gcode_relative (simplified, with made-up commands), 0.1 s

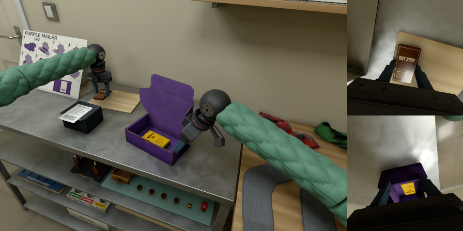R 763 -3 75, 10 41 -91, -97 23 0, 75. L 1012 521 25, 0 0 -100, 14 -99 0, 51. Base. Camera 242 -136 563, 78 26 -57, 35 -94 5

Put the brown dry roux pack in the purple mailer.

T2 G91 G1 X-2.1 Y-2.6 Z11.0 A-0.1 B0.1 C1.0 S49.0
